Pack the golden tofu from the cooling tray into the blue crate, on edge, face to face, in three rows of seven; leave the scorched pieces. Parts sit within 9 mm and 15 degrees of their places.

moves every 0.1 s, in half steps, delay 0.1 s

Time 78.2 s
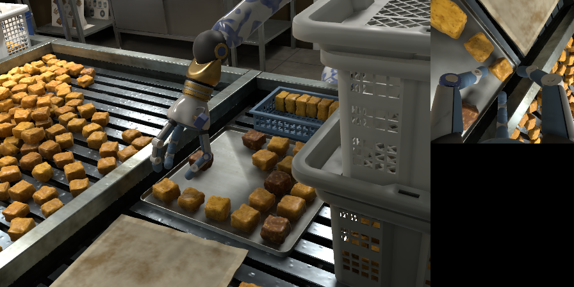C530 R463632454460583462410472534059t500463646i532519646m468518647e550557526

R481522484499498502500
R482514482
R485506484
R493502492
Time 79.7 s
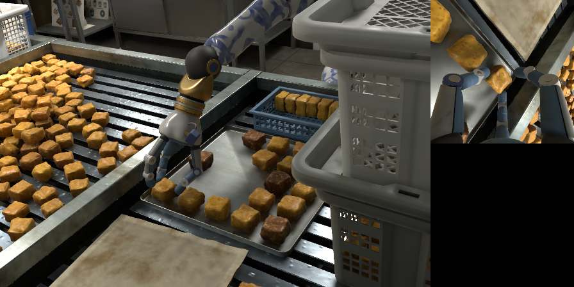C530 R459637450459583462410472533051t500466647i529517646m471517647e546565524

R504472502501494503500
R508450506500486504500
R512432508497480505500m501499499
R526432519497472507500
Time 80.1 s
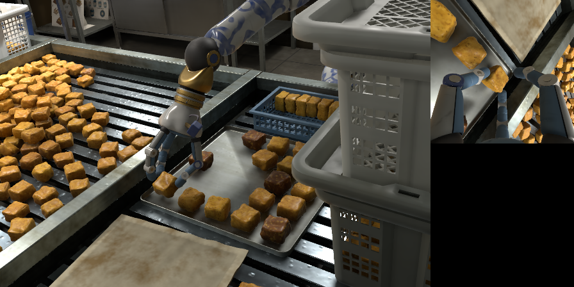C530 R460629451460582458409469527049t500467647i528516646m472517647e547558528

R555448533495462511500
R576464545494456513500
R585474550494452513500
R585482550493450510500
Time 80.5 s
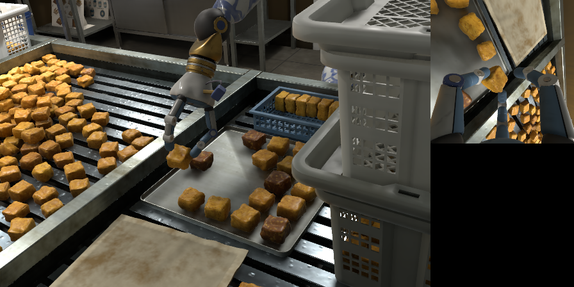C530 R476617460469576442408460497049t500467647i528516646m472516646e550538547

R585486550491452509500
R587492550491450509500
R586498552489450508500
R581502552488450506500
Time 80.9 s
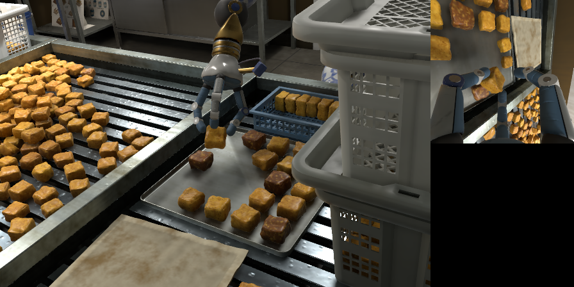C530 R493615469484570430417452471049t500467647i528516646m472516646e548531570

R581502552487450505500e471518602
R582502550485450504500e470526594
R580502551484448501500t500502499e475528581
R580502551484448501500
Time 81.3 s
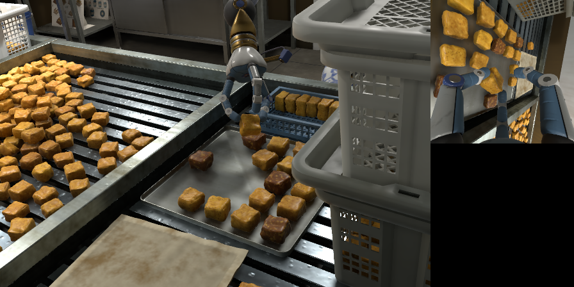C530 R512615480508562422435444449049t500467647i528516646m472516646e543535590

R580504551485448499500
R577504552486448498500t500501500
R575504551486450498500
R572504548487452496500
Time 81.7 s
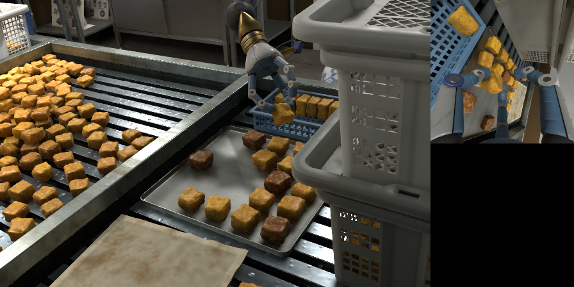C530 R530615491537553424458436435049t500468646i528516646m472517646e540541602

R564502542487456494500
R551502533489464495500
R539502525493472497500
R524502516497482496500
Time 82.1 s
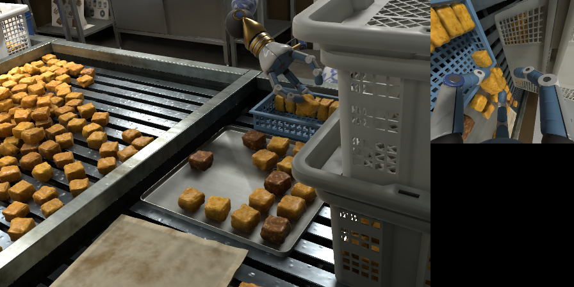C530 R545615500561545435478430432049t500468646i528516646m472516646e537546605

hold
R502500501
hold
hold
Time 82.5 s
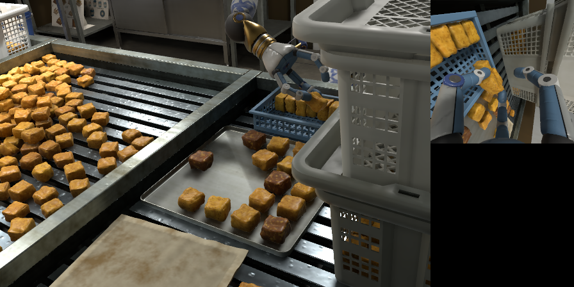C530 R546615501563544437480431431049t500468646i528516646m472516646e536547605

R503502499508504511500t500502500i498499500m503498500
R509502495516508523500
R514502493519512529500t500503499i497499499m504497499
R512506493522514533500t500504499i498499499
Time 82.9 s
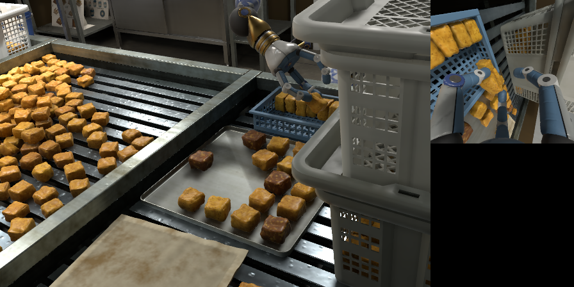C530 R547616500555556438484434426047t500468647i526515646m473516647e545537601

R512506494522514533500
R512508493523514531500i499499500
R512510493523514531500
R513514491522514533500
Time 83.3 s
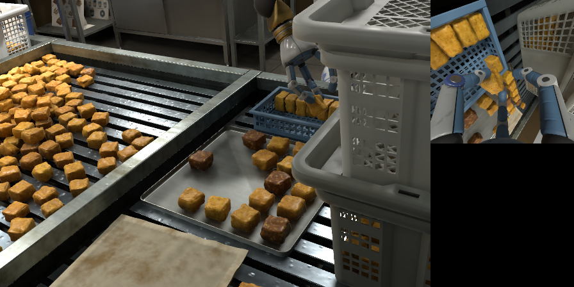C530 R550619499529579446491446416044t500469646i524514645m473516646e563522591

R515520492522512533500
R516526490521512530500
R514532489520512527500
R511534490516510523500
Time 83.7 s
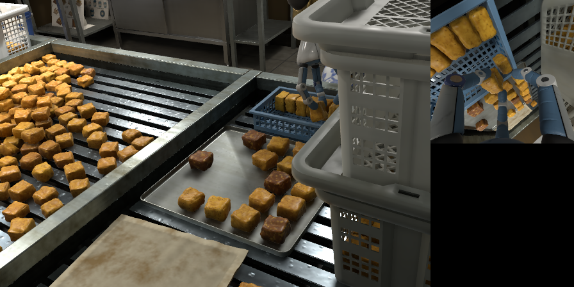C530 R552625498507590458494458410044t500469646i524514646m473516646e579516577

R510530489508506515500
R509524491
R504514495501502503500
hold
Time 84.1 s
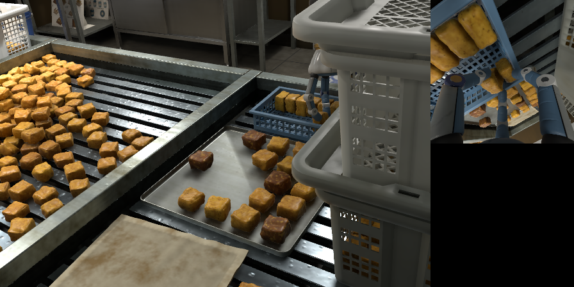C530 R554631496497593463494463407043t500469646i523513645m473516646e579516573

R500502500502500501500
Ri502501501m502496499
hold
Rm502497500
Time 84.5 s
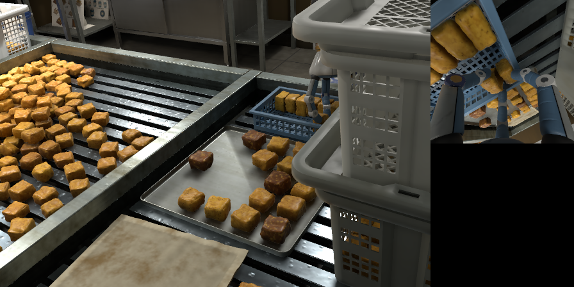C530 R553631496497593463494463407042t500470646i522513645m473516646e579517573

R500500500497500501500t500501500i501500500m501500500
R500498500496500505500t500499500m500501500
R498496495493500505500t500498500i501501500m499501500
R494496488493500505500t500498500i502502500m498501500
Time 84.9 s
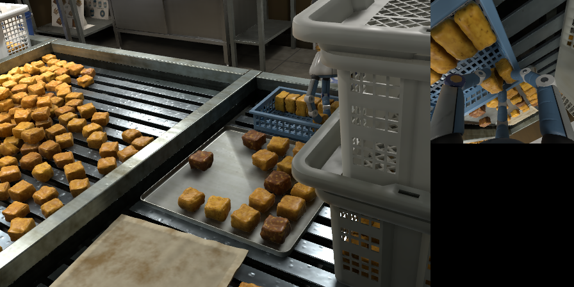C530 R553631495495592461495461408043t500469646i522513645m473517647e580516573

R492498489t500497500i503502500m497501500
R495500491t500496500i506503501m496502500
R499498497t500496500i507504501
R503494504i508504502
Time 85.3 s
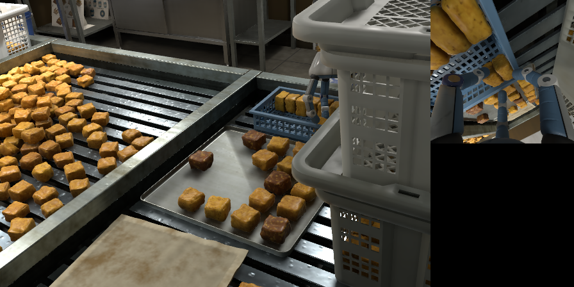C530 R552631493493591459495458409050t500465647i525515644m470518647e580516573

R504476506499500497500i507504502
R497460505500496491500i503502501m499500500
R470460497501490480500
R442470486499484469500
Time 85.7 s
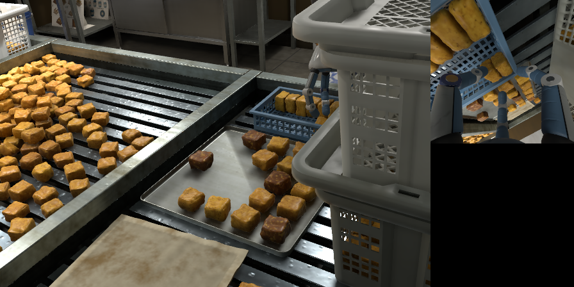C530 R552624494498591458495458409058t500463647i533519647m468519647e580516576

R423486481499482460500
R416498480501482456500
R415506479502484454500
R416512477502486454500
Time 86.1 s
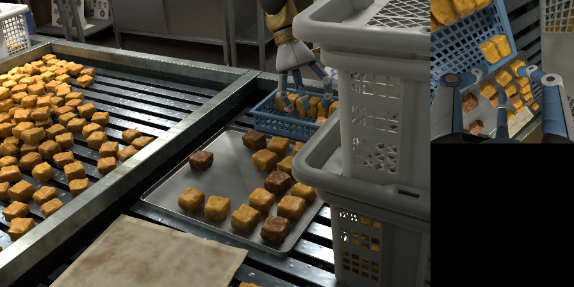C530 R536621490532586461495460408059t500463647i532519647m468519647e546532577

R424522479502488459500
R437530483501492465500
R453530487501496474500
R468526489501498483500
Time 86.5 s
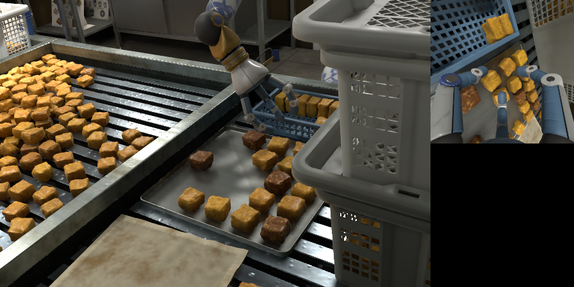C530 R521626486559573466491464407059t500463647i532519647m468519647e527555569

R485514495500498491500
R496504498
hold
hold
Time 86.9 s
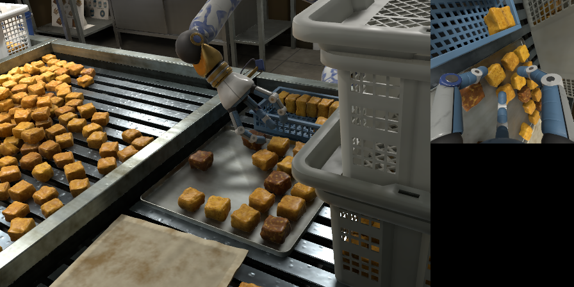C530 R518629485564569467490465407059t500463647i532519647m468519647e525559567

R502510501500502500500
R504522500500504500500
R505528498
R506526496500504500500
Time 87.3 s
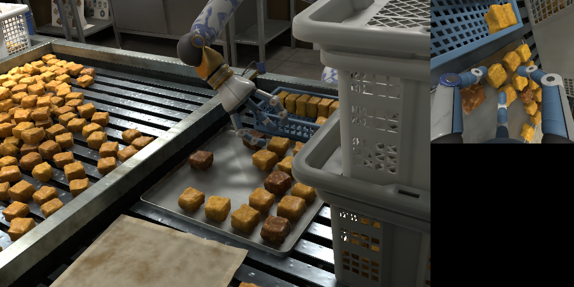C530 R519633485564569466489465407059t500463646i532519647m468519647e525560567

R509520495
R511512496e498504504
R506506496e498504504
Re499502502
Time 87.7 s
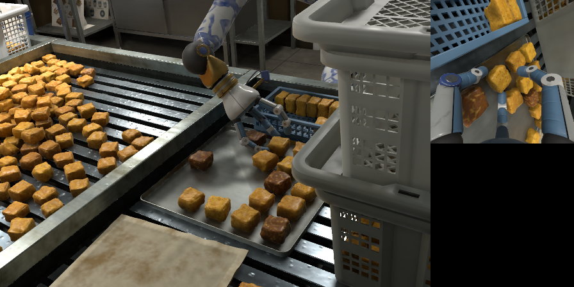C530 R521637484563569465487465407059t500463646i532519647m468519647e524562568

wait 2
Rt500505500i496497500m504497500
hold
Rt500505500i496497500m505497500
Rt500501500i499499500m502499500
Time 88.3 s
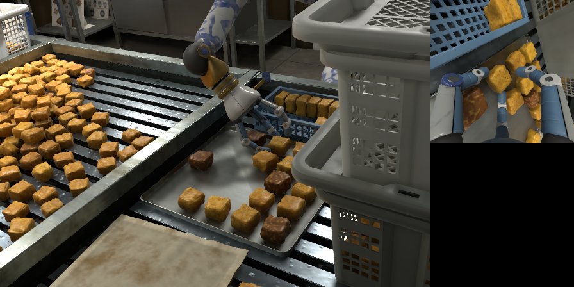C530 R521637484563569465487465407051t500467647i529517647m470517647e524562568

R500492500
R499474502497500501500
R496454505t500502499i499500499m502498499
R493438505497502501500
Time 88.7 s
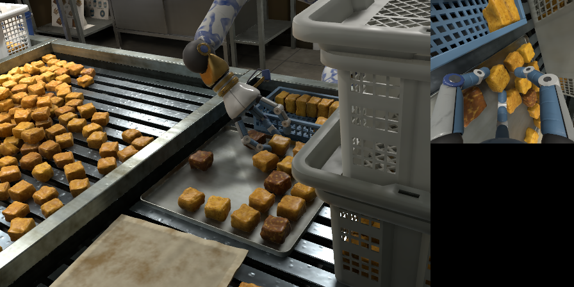C530 R520633484563569464487464408050t500467647i529516647m471517647e525559569

R504430515492502498500t500502500i499500500
R525424532482502496500
R545440550475504497500
R560470564469504496500
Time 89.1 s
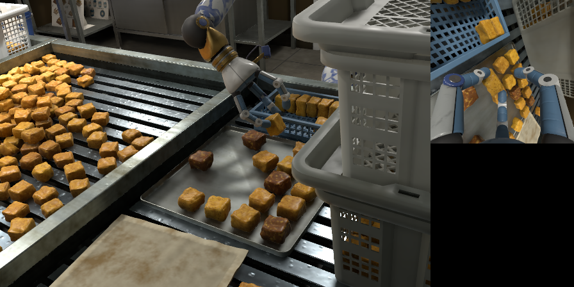C530 R525616490562564454484453413049t500468647i528516646m472516646e531548582

R565492564467504495500e524484611
R558502559470502497500e521500601
R548506547477500498500
R536506535481500498500
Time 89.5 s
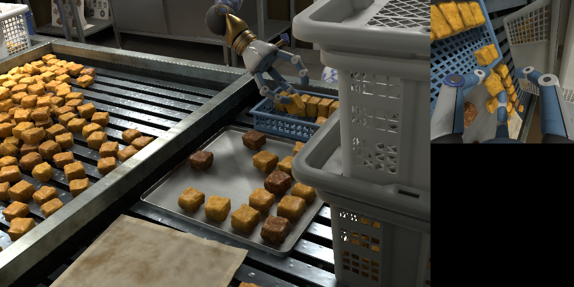C530 R537615501561552441481437425049t500468647i528516646m472516646e536546603

R523504522487500498500
Rm501499500
R502500501
hold
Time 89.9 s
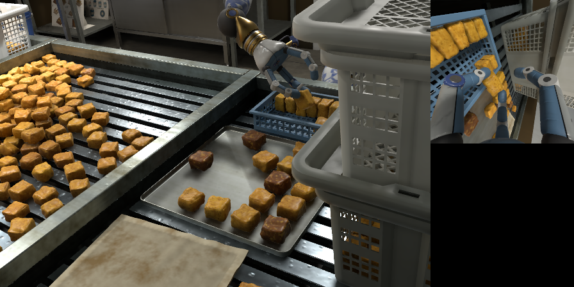C530 R541615505561547437481431430049t500468647i528516646m472516647e537547608

hold
R505502498508504511500t500502499i498499499m503497499
R512506494516508523500t500503499i498498499
R517508493519510529500i497498499
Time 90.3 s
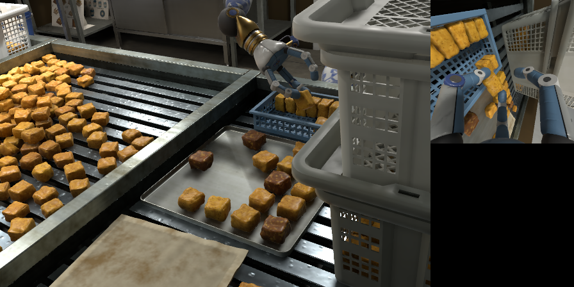C530 R541616505558553438483433428047t500468647i527516646m472516647e541542606

R515508492521512530500t500503499m503497499
R516510490521514530500
R518516491522514533500
R518522491520512532500
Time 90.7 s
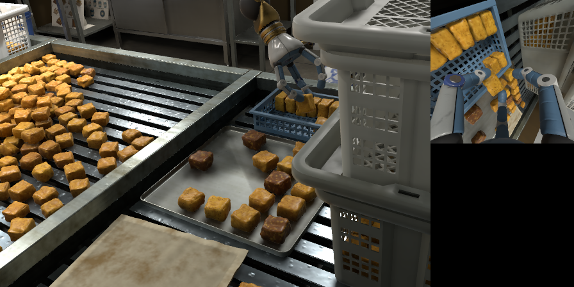C530 R544619503537574443490443419045t500469646i525514645m472516646e557527597

R517528488519512529500
R514534489519510525500
R511538490515508520500
R507534490507506512500
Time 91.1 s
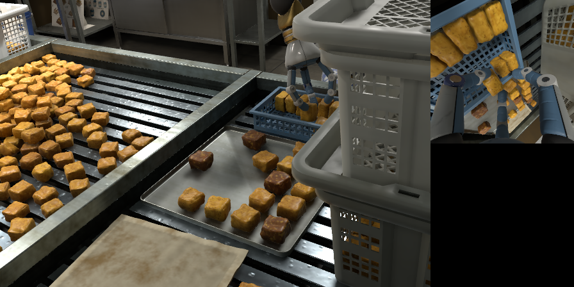C530 R547627501516587453494454412044t500469646i525514645m473516646e567520585

R505526494504502506500
hold
R502502501
hold
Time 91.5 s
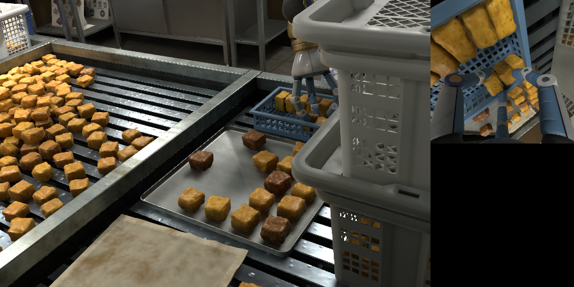C530 R548631500511589455495456410044t500469646i525514645m473516646e567520582

R500500500
R500500500500502500500m502498500
R498498499497502501500t500501500m501499500
R498494499494500504500t500499500i501500500m499500500
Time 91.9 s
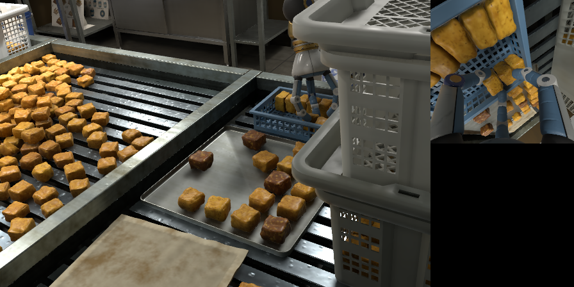C530 R548631500510588455494455411044t500469646i525514645m473516647e567520583

R496494494493500505500t500498500i501501500m499501500
R494494490493502505500t500498500i502501500m498501500
R494496488t500497500i503502500m498501500
R493498492t500496500i505503501m496502500
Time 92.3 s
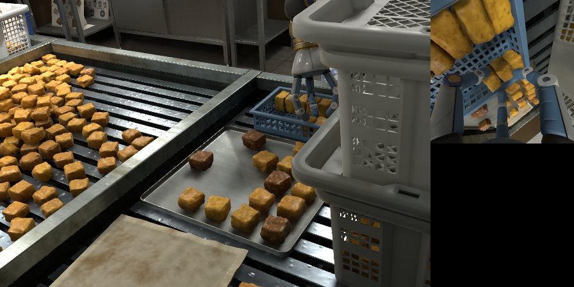C530 R546630498507587451495451413050t500466646i527516645m471517647e567520584

R497498496i505503501
R501492503
R502474505t500499500i503502500
R497458501502502496500i502501500
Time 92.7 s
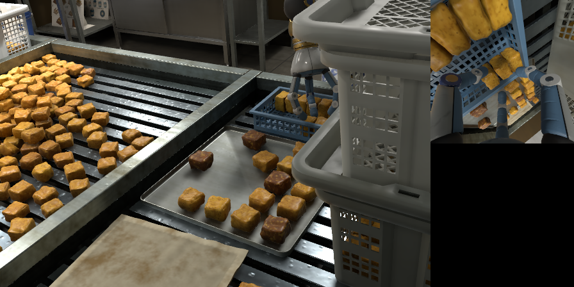C530 R546626498507587451495451413058t500463646i532518646m468518647e569519584

R473462478504504487500
R442474454508508479500
R424490441509510476500
R417500436509512476500
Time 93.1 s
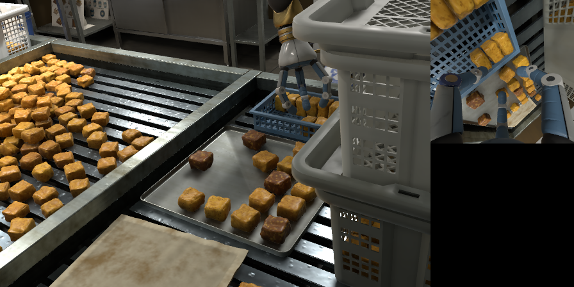C530 R536621490517588455484457411058t500463646i532519646m468518647e560524579

R413506436508514473500
R417510438507514472500
R425520444505514476500
R437530452503512479500
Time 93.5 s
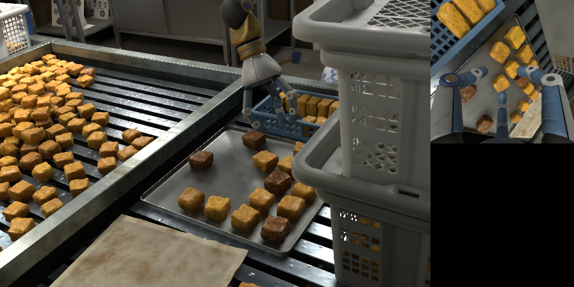C530 R518624477531585459467469411058t500463646i532519646m468518647e540540566

R453530464502510486500
R467526476500508491500
R484514488
hold
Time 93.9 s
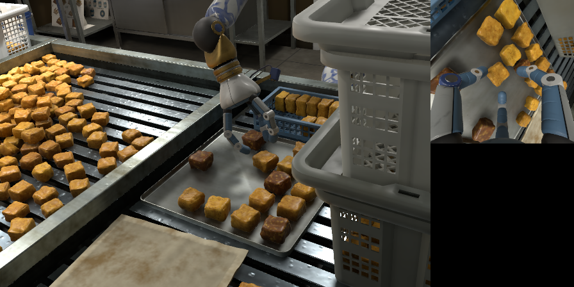C530 R511630471536583458460473412058t500463646i532519646m468518647e533550560

hold
hold
R500498500500500500500
hold
R500506500
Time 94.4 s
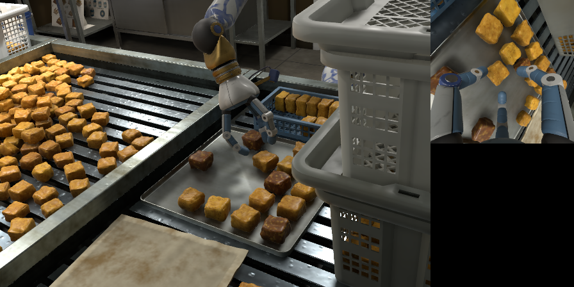C530 R511630471536583458460473412058t500463646i532519646m468518647e533550560

R501516498
R502524496
R504528495500498500500
R507524495
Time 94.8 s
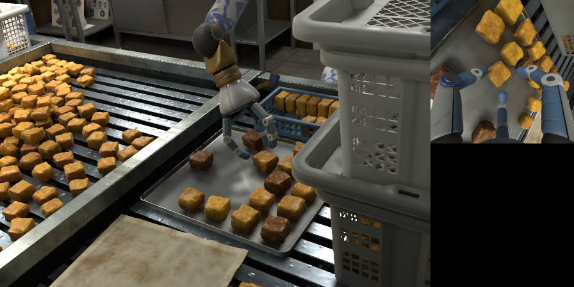C530 R511634470536583458461473412058t500463646i532519646m468518647e532552559

R508516493
R506510492
hold
hold
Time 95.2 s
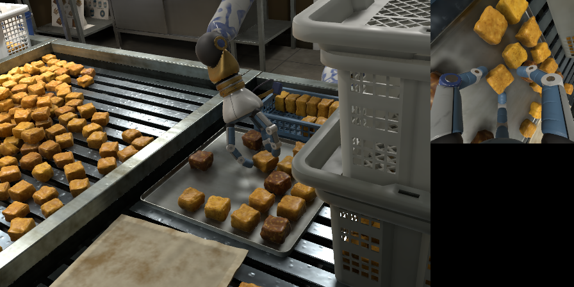C530 R512637469536583458461473412058t500463646i532519646m468518647e531553558

hold
Rt500504500i496498500m505497500
hold
Rt500504500
Rt500501500i499500500
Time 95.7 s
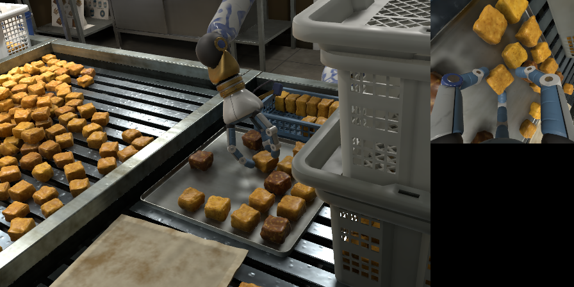C530 R512637469536583458461473412051t500466646i529517646m471517647e531553558

R499490502m501499499
R498472504498498499500
R497452507496498500500
R496432509494498499500
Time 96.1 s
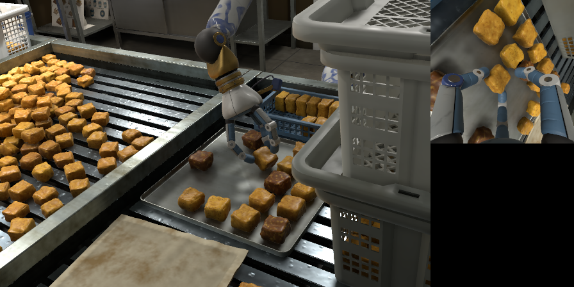C530 R512631470537582457462471412051t500466646i529517646m472516646e533551559

R506426525487494498500t500501500i500499500m501499500
R522430551479490497500
R540446574474486494500e512464601
R550468586469482494500
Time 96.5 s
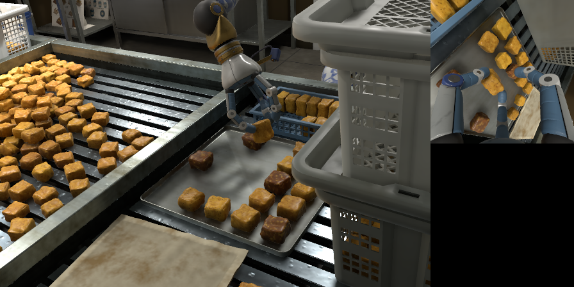C530 R518616482542573447468457416050t500466647i529516646m472516646e536542574

R552486591466480493500
R553500592467478491500
R550506586469478490500
R543506576474480490500
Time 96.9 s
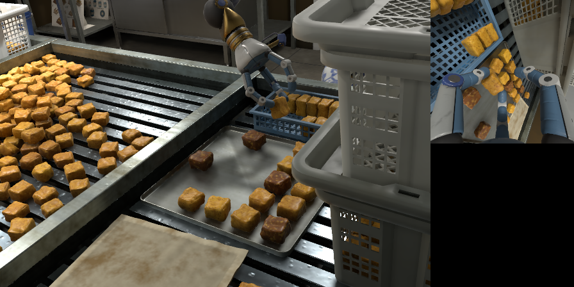C530 R528615499552558438476440423050t500466647i529516646m472516646e537543598

R535506561479482492500
R527504546483486494500
R517504528489490495500
R507502512
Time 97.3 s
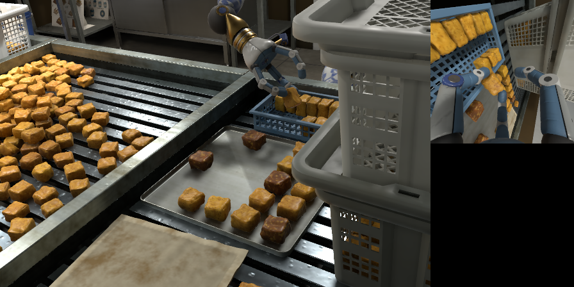C530 R535615509561548437481431430050t500466647i529516646m472516646e537547608

hold
hold
R505502498508504511500t500503499i498499499m503498499
R512506494516510521500i497499499m503497499
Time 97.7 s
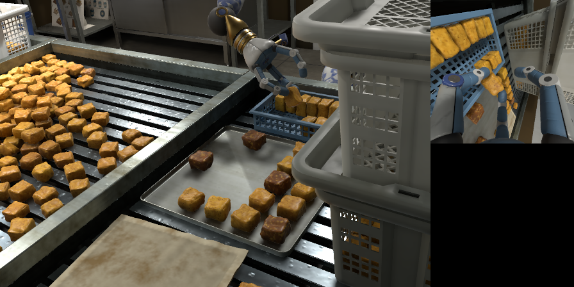C530 R535616509559551437482433428049t500467646i528516646m472516646e539545608

R517508493518512527500
R515508492519512529500
R515510492521512530500
R518514491523514531500
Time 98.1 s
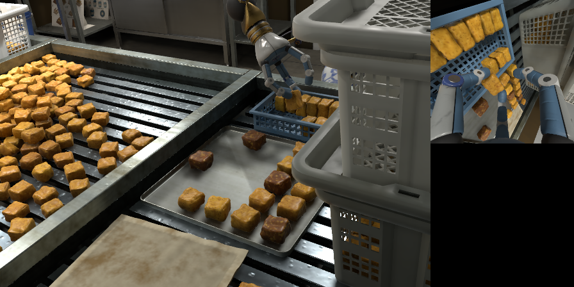C530 R538619507537573443490443419047t500467646i526515645m473516646e552531601

R516522490521514530500
R516530490519512529500
R513536491517510524500
R511536490514508518500
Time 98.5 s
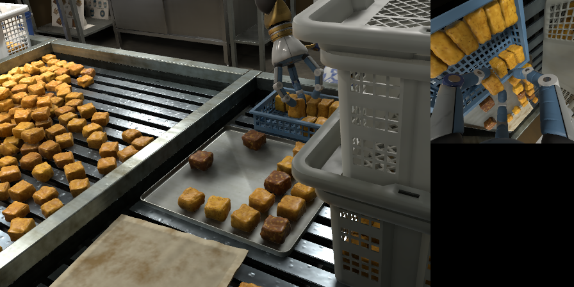C530 R541627505517586452493453412046t500467646i526515645m473515646e564522590

R508532493507504512500
R504524495
R502514496
R501504498502500501500
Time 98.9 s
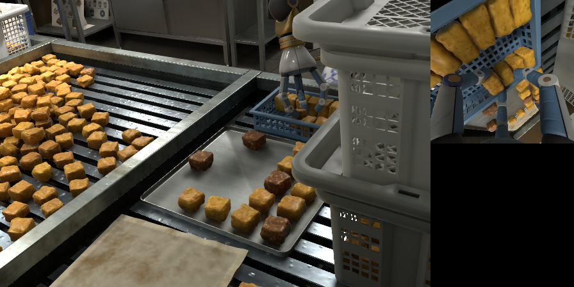C530 R542631504513588454493454411046t500467646i526515645m473515646e564522586

hold
hold
R500498500496500503500m501498500
R498496499494500504500t500501500m500499500
